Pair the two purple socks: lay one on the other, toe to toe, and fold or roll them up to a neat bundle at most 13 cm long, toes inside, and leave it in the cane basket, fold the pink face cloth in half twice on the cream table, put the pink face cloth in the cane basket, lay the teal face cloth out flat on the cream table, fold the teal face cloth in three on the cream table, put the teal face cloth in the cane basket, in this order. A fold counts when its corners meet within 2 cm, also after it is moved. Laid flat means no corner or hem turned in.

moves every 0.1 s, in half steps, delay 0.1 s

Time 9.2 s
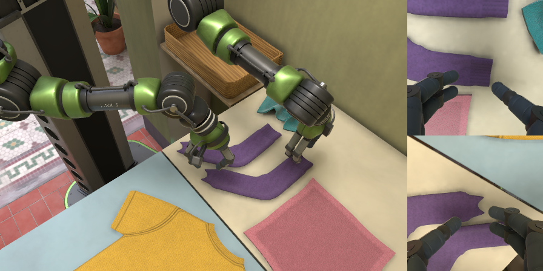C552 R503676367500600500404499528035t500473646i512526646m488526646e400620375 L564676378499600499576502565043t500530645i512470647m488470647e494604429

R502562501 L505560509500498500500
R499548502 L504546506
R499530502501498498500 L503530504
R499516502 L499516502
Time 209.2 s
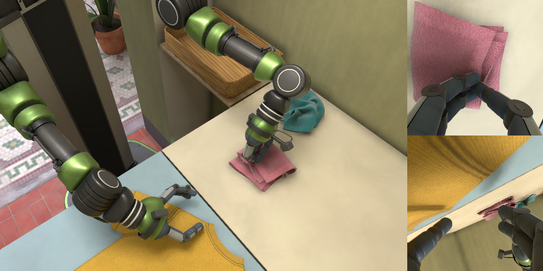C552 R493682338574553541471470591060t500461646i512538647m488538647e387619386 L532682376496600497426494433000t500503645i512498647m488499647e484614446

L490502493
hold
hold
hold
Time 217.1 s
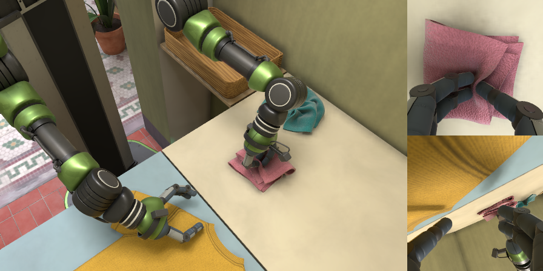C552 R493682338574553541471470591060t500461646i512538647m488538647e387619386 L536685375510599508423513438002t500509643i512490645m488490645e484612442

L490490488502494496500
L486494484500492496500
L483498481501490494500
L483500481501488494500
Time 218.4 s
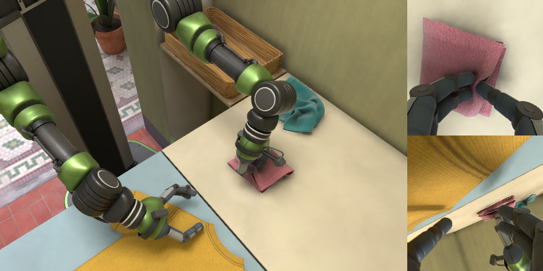C552 R493682338574553541471470591060t500461646i512538647m488538647e387619386 L532683370514598511431518430002t500509643i512490645m488491645e481613441

L490504506494490504500
L488504507493488505500i500506498m500506498
L488504507493490505500
L491504505495492506500
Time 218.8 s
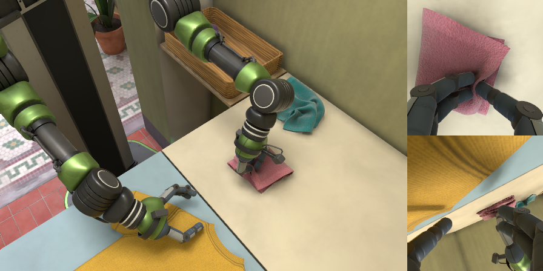C552 R493682338574553541471470591060t500461646i512538647m488538647e387619386 L530683370511599508434514426001t500509643i512491645m488491645e480614443

L495502502493494510500m500505498
L496500498490496511500t500494498
L497498496t500497499i500503499m500502499
L494498495496500505500t500504501i500496501m500496501
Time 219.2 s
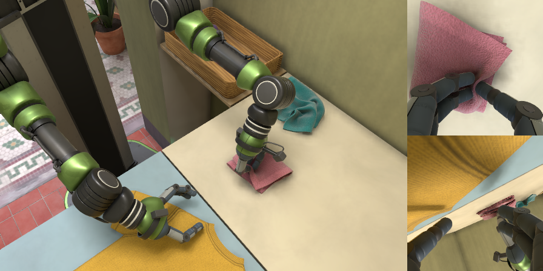C552 R493682338574553541471470591060t500461646i512538647m488538647e387619386 L529684370505600504436507423001t500509643i512491645m488491645e480614444

L494498495t500510503i500492502m500491502
L492498494i500492502
L494496495t500511502i500490501m500490501
L493492496t500505500i500495500m500496500
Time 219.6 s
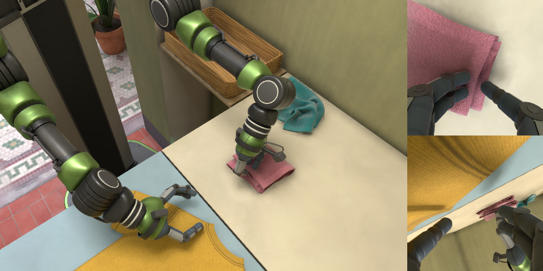C552 R493682338574553541471470591060t500461646i512538647m488538647e387619386 L528683369504600503436505423016t500517646i512484647m488484647e480614444

L496486498t500505500i500495500m500495500
L501482503i500497500
L510474507499502502500t500505500i500495500m500495500
L518472513498506504500
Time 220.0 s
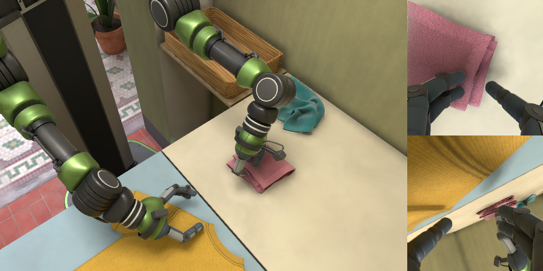C552 R493682338574553541471470591060t500461646i512538647m488538647e387619386 L528680369504600503436505423027t500523646i512479647m488479647e480614444

L533478518494510508500t500505500i500495500m500495500
L546490525489514513500
L553498528488518516500t500505500i500495500m500495500
L558502528487520518500t500503500
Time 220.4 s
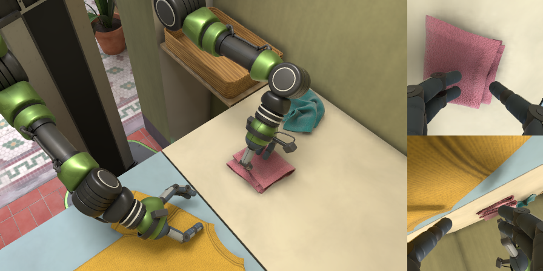C552 R493682338574553541471470591060t500461646i512538647m488538647e387619386 L534677372498600499431498428037t500528646i512474647m488474647e483613444

L558504528485520517500t500505500i500495500m500495500
L556504527486518515500t500503500
L546504525488514512500t500504500i500496500m500496500
L533502518491512509500t500502500
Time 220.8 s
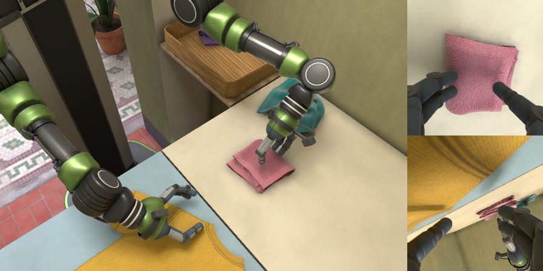C552 R493682338574553541471470591060t500461646i512538647m488538647e387619386 L544677377488599491424485437046t500532646i512469647m488469647e494609442

L519502511
hold
hold
L499500502500500500500
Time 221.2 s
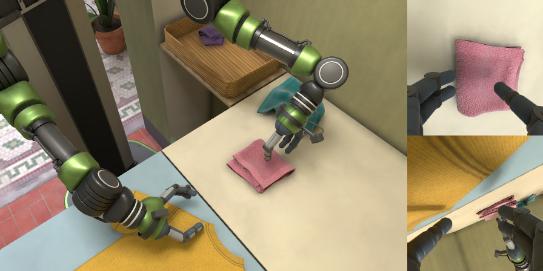C552 R493682338574553541471470591060t500461646i512538647m488538647e387619386 L548677378484598488422480441050t500534646i512467647m488467647e500606441

hold
L497500501t500499500i500501500m500501500
L487502498502500496500
L476502499506498492500t500497500i500504500m500504500
L459502498511498487500t500497499i500502499m500503499
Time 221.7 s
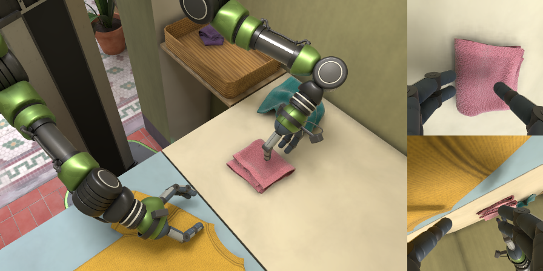C552 R493682338574554541471470591060t500461646i512538647m488538647e387619386 L547677378485598489422481440048t500533646i512468647m488468647e500606441

L444502497513498482500t500497500i500503500m500503500
L436502495515498478500
L433502496516498477500t500495499i500503500m500504500
L435502497515496478500t500495500i500504500m500505500
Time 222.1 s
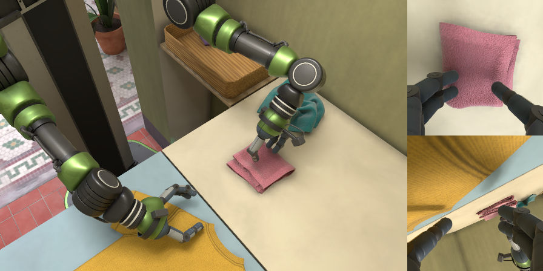C552 R493682338574553541471470591060t500461646i512538647m488538647e387619386 L538678378496600497421495438042t500530645i512471646m488471647e489611444

L436504498514496480500t500495500i500505500m500505500
L447514499511498486500m500504500
L459524498508500488500t500499500i500501500m500501500
L474532498t500495499i500503499m500504499
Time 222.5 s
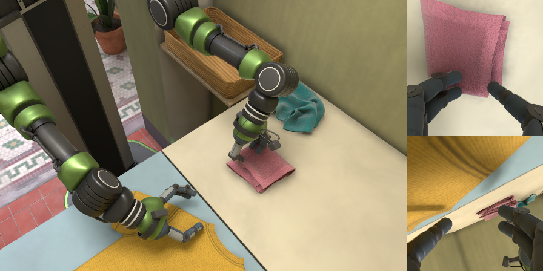C552 R493682338574553541471470591060t500461646i512538647m488538647e387619386 L528679377507600506423509437032t500525645i512475646m488476647e479615447

L485534499t500499500i500501500m500501500
L493530501t500496499i500503499m500503499
L496524503t500499501i500502501m500502501
L499514502501500498500t500499500i500500501m500501500
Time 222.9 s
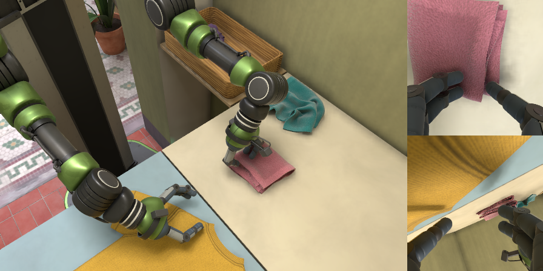C552 R493682338574553541471470591060t500461646i512538647m488538647e387619386 L525684377509599507423511438028t500522645i512477646m488478646e476616448

L501506503504498497500t500496499i500502500m500503500
L503502504504500495500t500492497i500506498m500507498
L503502504504500495500t500492497
L503502504i500505499
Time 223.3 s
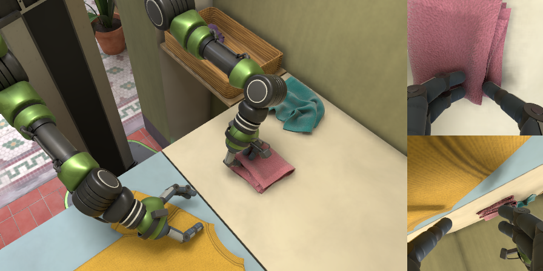C552 R493682338574553541471470591060t500461646i512538647m488538647e387619386 L525685377511599509423514438019t500517643i512480646m488482646e476616448

Lt500496500i500504500
Lm500502500
Lm500503500
Lt500498500i500503500m500503500
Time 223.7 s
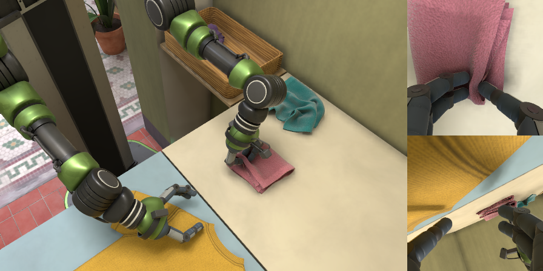C552 R493682338574553541471470591060t500461646i512538647m488538647e387619386 L526685378512599510423515438010t500512643i512485645m488486645e476616447

Lm500503500
L501502503t500497499i500503499m500503499
Lt500497499i500503499m500503499
L502502505t500497499m500503499
hold
Lt500498500i500502500
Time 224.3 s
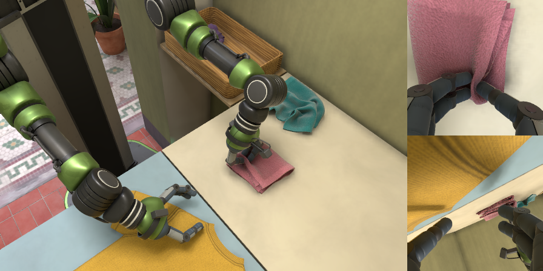C552 R493682338574553541471470591060t500461646i512538647m488538647e387619386 L526685378512599510423515438005t500510642i512487645m488489644e477616447

Lm500502500
Lt500498500i500502500
Lt500497500m500503500
Lt500497499i500503499
L499500502
L499498502t500496499i500503499m500503499
L498494499
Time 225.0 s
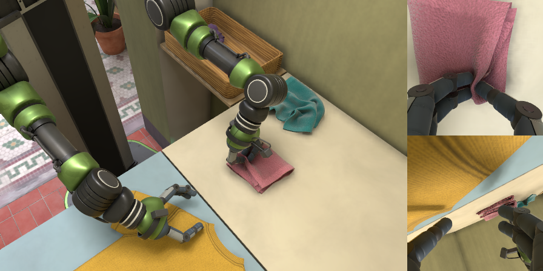C552 R493682338574553541471470591060t500461646i512538647m488538647e387619386 L526685378512599510423515438002t500509643i512489645m488490645e476616448

L495488497500498500500m500503499
L492484494501496498500i500503500m500504499
L488488492499492497500
L486494489499486497500
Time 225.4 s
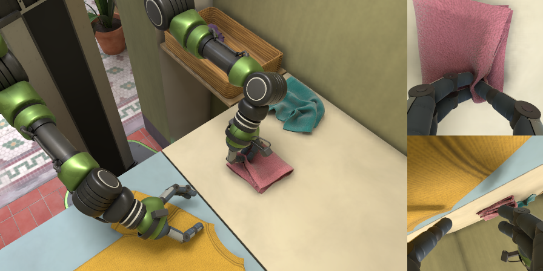C552 R493682338574553541471470591060t500461646i512538647m488538647e387619386 L526683377512599510424516437001t500508643i512489645m488490645e476616448

L482502487497484496500t500496498i500503499m500504499
L483504485497484496500i500503499
L487508489498486499500
L492508494497490501500
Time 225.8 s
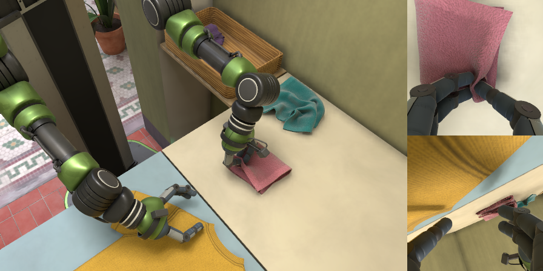C552 R493682338574553541471470591060t500461646i512538647m488538647e387619386 L523683375513599510431516430000t500508643i512490645m488491645e474617448

L495508497i500503499
hold
hold
hold
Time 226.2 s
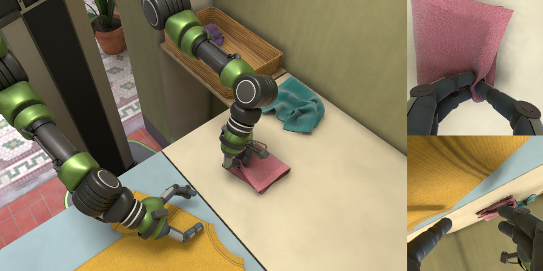C552 R493682338574553541471470591060t500461646i512538647m488538647e387619386 L522684374512599510433515427000t500508643i512490645m488491645e474617449

L496500498495500506500t500496499
L494500495490500511500t500499500i500501500m500502500
L492500494t500505501i500496500m500496500
L494500495496500505500t500509502i500495501m500494501
L494498495t500513502i500490501m500489501
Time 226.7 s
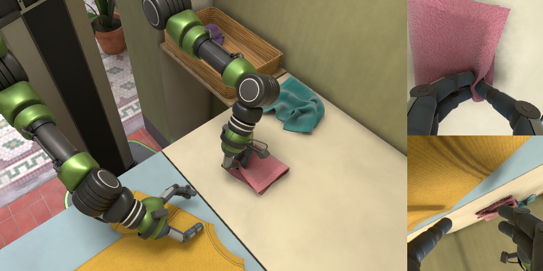C552 R493682338574553541471470591060t500461646i512538647m488538647e387619386 L521684373508600506432510427002t500509644i512489645m488490646e474617449

L494498495t500507501i500495501m500494501
L494494495t500509500i500492500m500491500
L493492496t500503500i500496500m500497500
L496486498t500506500i500494500m500494500
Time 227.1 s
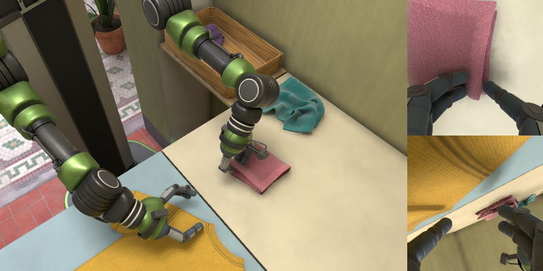C552 R493682338574553541471470591060t500461646i512538647m488538647e387619386 L520683372507600505432509427021t500520646i512482646m488481647e474617448

L501480503499500502500
L513474506498502504500t500506500i500494500m500494500
L526472510496504505500t500503500i500496500m500496500
L547480514493506510500t500504500i500495500m500495500
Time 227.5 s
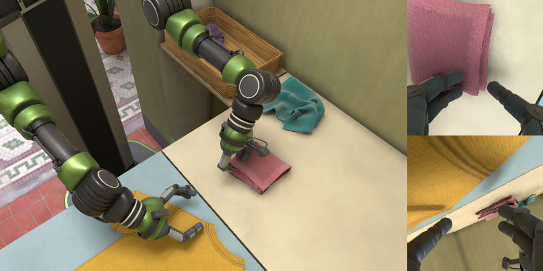C552 R493682338574553541471470591060t500461646i512538647m488538647e387619386 L521680372506600505432508427033t500526646i512476646m488476647e474617449

L560490518489510514500t500504500i500496500
L573498520487510518500t500504500i500496500m500496500
L575500519484512519500t500504500i500497500m500497500
L576502517484512519500t500503500i500497500m500497500
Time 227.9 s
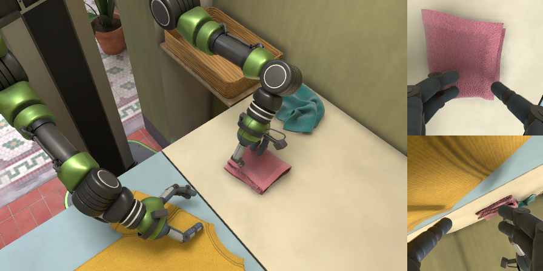C552 R493682338574553541471470591060t500461646i512538647m488538647e387619386 L530677375499600499428498430042t500530646i512471646m488471647e481615447

L574502518485512517500t500503500i500497500m500497500
L564502515487510514500
L548500512490508511500
L525500508
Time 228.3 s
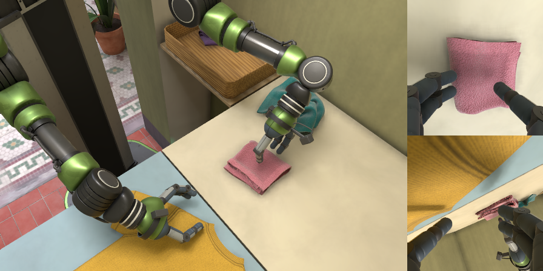C552 R493682338574553541471470591060t500461646i512538647m488538647e387619386 L543677377488599490425484436049t500534646i512468646m488468647e494609443

hold
hold
L499502502
hold
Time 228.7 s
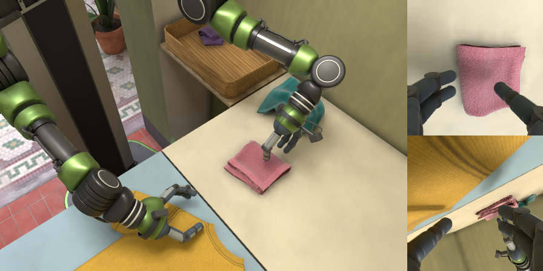C552 R493682338574553541471470591060t500461646i512538647m488538647e387619386 L547677378485598488424480438050t500534646i512467646m488467647e498607442

hold
L499514502498492499500
L496526503497484501500
L496542505499478502500
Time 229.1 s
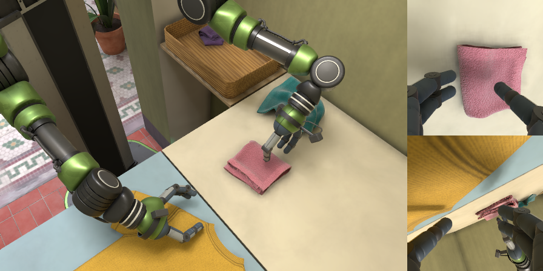C552 R493682338574553541471470591060t500461646i512538647m488538647e387619386 L547678378485598487425480437050t500534646i512467646m488467647e498607442

L497550505500478500500
L497546505500484500500
L498534504
L499518502
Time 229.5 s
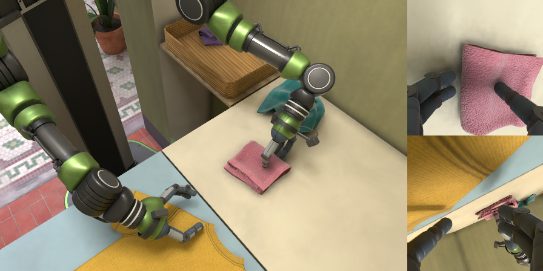C552 R493682338574553541471470591060t500461646i512538647m488538647e387619386 L546686379486598485433479428050t500534646i512467646m488467647e497608444

hold
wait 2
L497504501m500499500
L497506501
L497508501t500495500i500505500m500505500
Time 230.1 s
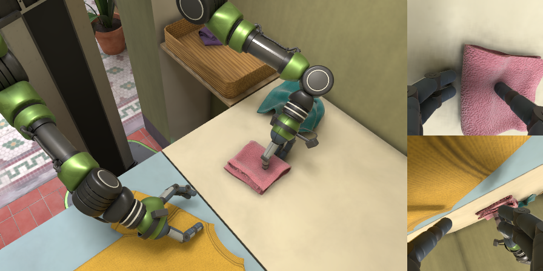C552 R493682338574553541471470591060t500461646i512538647m488538647e387619386 L546687379486598485434479428050t500534646i512467646m488468646e497608444

L496508498
L493506496t500495500
L492506494t500495500i500504500m500505500
L492506494t500495500i500504500m500504500
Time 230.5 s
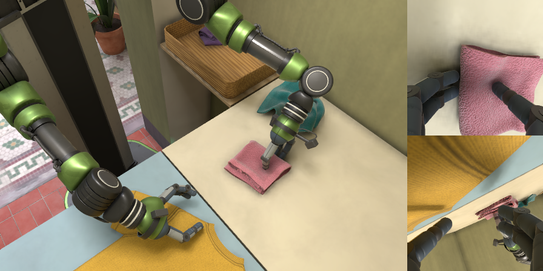C552 R493682338574553541471470591060t500461646i512538647m488538647e387619386 L546688378486598485434480428042t500530646i512471646m488472646e497608443

L492506494t500495500i500504500m500504500
L491506496t500495500i500504501m500504501
L491508496t500495500i500504501m500504501
L491508496t500495500i500504500m500504500
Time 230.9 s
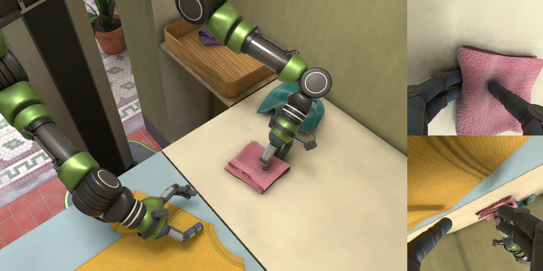C552 R493682338574553541471470591060t500461646i512538647m488538647e387619386 L545688377486598485434479428032t500525646i512475647m488476647e497608443

L491508496t500495500i500505500m500506500
L492508494t500495500i500505500m500506500
L492508494t500495500i500505500
L492508494t500495500i500505500m500506500
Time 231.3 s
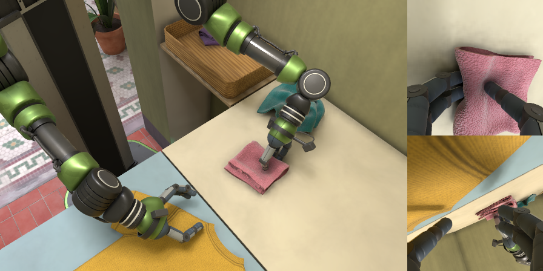C552 R493682338574553541471470591060t500461646i512538647m488538647e387619386 L544688376486598485434479428022t500520645i512480647m488481647e497608443

L491508496i500506500m500506500
L491508496t500496501m500506500
L491510496t500501500i500506499m500507499
L493510496i500507499m500508499
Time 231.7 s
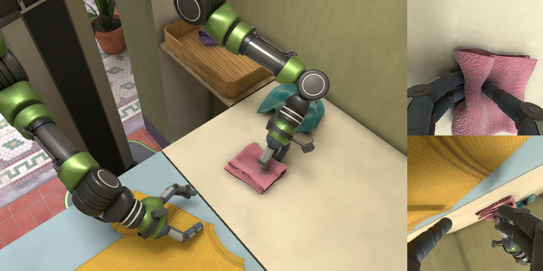C552 R493682338574553541471470591060t500461646i512538647m488538647e387619386 L543688375486598484434479428016t500516646i512483647m488484648e496608442

Lm500503499
Li500506499
L496508500t500501501i500506500
Lt500501500i500506499
Li500507499
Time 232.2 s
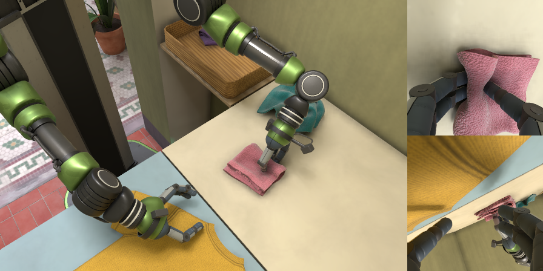C552 R493682338574553541471470591060t500461646i512538647m488538647e387619386 L543688375486598484434479428016t500519645i512487647m488485647e496608442

Li500508499
Lt500501500
Li500503499m500502499
Lt500495499i500506497m500506498
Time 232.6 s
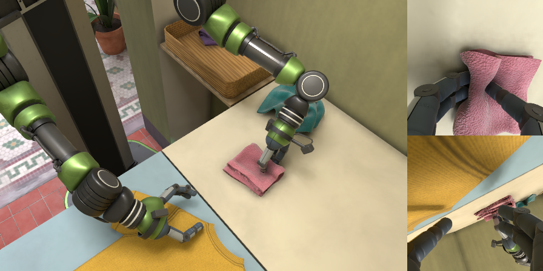C552 R493682338574553541471470591060t500461646i512538647m488538647e387619386 L543688375486598484434479428016t500521645i512490648m488486647e496608442

Lt500489497i500509495m500510496
Lt500486496i500511495m500512496
Lm500510496
hold
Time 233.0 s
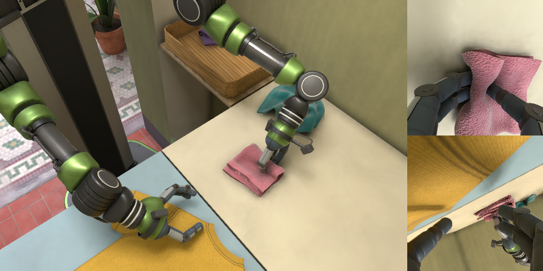C552 R493682338574553541471470591060t500461646i512538647m488538647e387619386 L543688375486598484434479428012t500520645i512492647m488490646e496608442

Rt500501500i500499500m500499500
R499496502t500503500i500497500m500498500 L496498503501500498500
R499490502t500501500i500499500m500499500 L496488503
R499478502t500502500i500499500m500499500 L496468503
R497468501t500505499i500496499m500496499 L499448502
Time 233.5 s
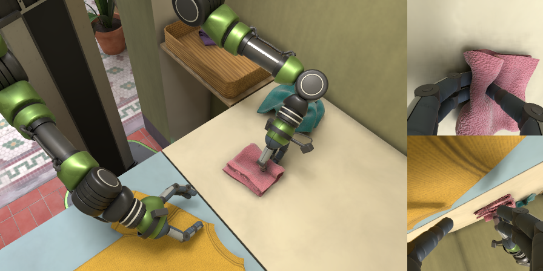C552 R493681338574554541471470591057t500462646i512536647m488537647e387619386 L543687375486598484434479428011t500519645i512492647m488490646e495609443

R497466501t500504500i500497500m500496500 L499442502i500511496
R497472501m500497500 L497452501t500489496
R500482500m500500501 L497470501
R500492500i500499500m500499500
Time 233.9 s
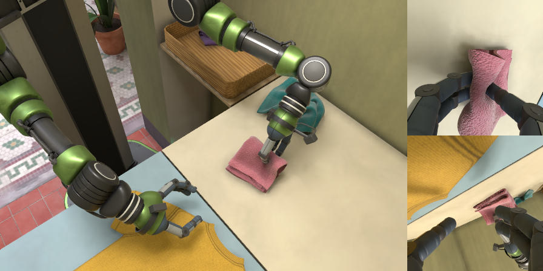C552 R493675338574554541471470591050t500466646i512534647m488534646e386618388 L543677375487598485434480428011t500519645i512492647m488490646e492610445

hold
Rm500499500
hold
L499500502
R493498501496498503500 L499488506503498499500
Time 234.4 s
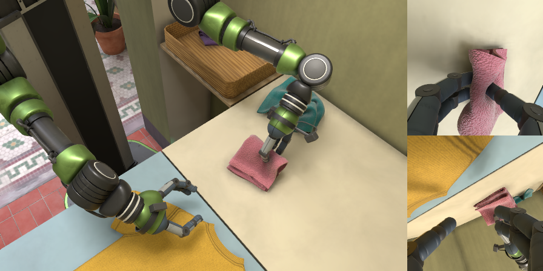C552 R493674338574554541471470591050t500466646i512533647m488533647e385618388 L543676375487598485434480428011t500519645i512492647m488490646e492611445

R486496502492498507500t500501500i500498500m500498500 L499472511504496497500
R471488504485494513500t500503500 L500444522509490495500
R457482506477492520500t500501500i500499500m500499500 L499416533513486491500
R446478507472490526500t500503500i500498500m500498500 L501396543517482488500
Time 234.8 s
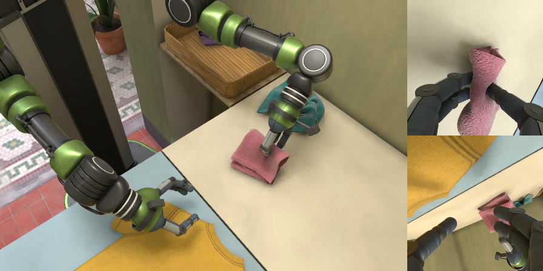C552 R490673338570560540470474592047t500468646i512532647m488532647e384618389 L543670377489599488436483425011t500519645i512492647m488490646e490612446

R441476507470490530500 L498388550518480486500
R439478506469488532500t500503500i500498500m500498500 L502400565515472487500
R440480504469486532500t500501500i500499500m500499500 L506422583512464490500
R440482504471486533500t500502500i500498500m500498500 L510450607505456494500i500511495
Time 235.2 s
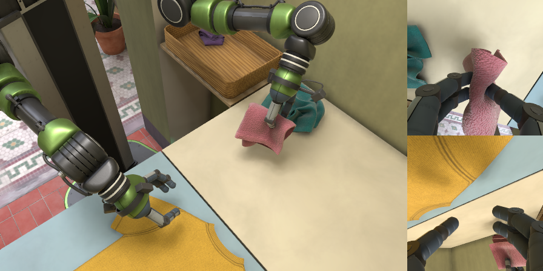C552 R479669339555578531467486593043t500470646i512530647m488530647e378616393 L543651387498600496447496416010t500518644i512492647m488490646e485614450

R441484507470486534500i500499500m500499500 L513468624503448495500
R441486507472484535500t500503500i500498500m500498500 L513482638500444496500
R441488507473484533500t500501500i500499500m500499500 L513486642497442496500m500508497
R441490507474484534500t500502500i500499500m500498500 L513488642497442496500
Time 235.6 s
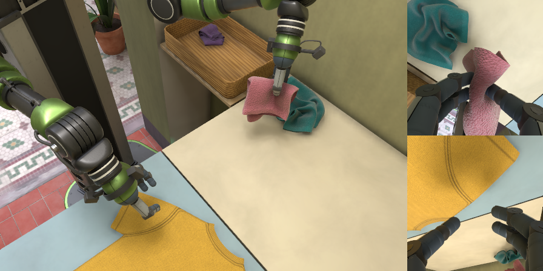C552 R468667339535592520461495592040t500472646i512529647m488529647e372614395 L546645409502600497475498403010t500518644i512493647m488491645e476618460

R441494507476484535500t500505498i500496499m500496499 L514486640496442498500
R442496505476482535500t500502500i500496500m500496500 L512488639495444496500
R444498506478482536500t500503499i500497499m500498499 L507492637492446494500
R451498505481486531500t500499501i500500501m500500501 L496498632490448488500
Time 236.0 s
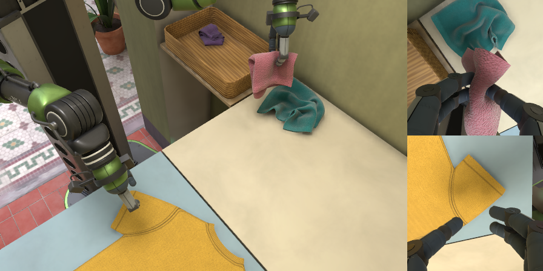C552 R458665340513599508452500588033t500475645i512526646m488526646e367613394 L548642434505600495510494401009t500518644i512493647m488491645e466620467

R462500504487490523500t500501500i500499500m500499500 L483504625487452485500
R478500500493494514500t500499501i500500501m500500501 L476512617485456480500
Ri500499500m500499500 L472518609482460478500
Rt500499500i500499500m500499500 L474534590482468478500
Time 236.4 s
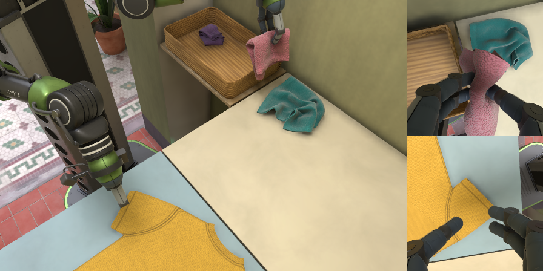C552 R451665340500600500446500584033t500475645i512525647m488525647e364612392 L546643456517598489537483409009t500518644i512493646m488491645e452620468

L478554567482478478500
L484574546484486479500
L486584533485490480500
L483582530486494482500
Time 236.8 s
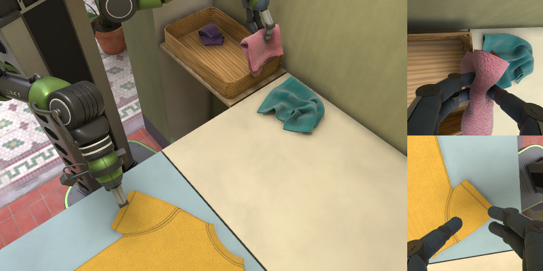C552 R451665340499600500446499584033t500474645i512525647m488525647e364612392 L543652467531593481545468417009t500519644i512493646m488492645e439618461

L479576534489496486500i500509496
L470566543494498490500
L462556550496498494500
L458550555501496498500
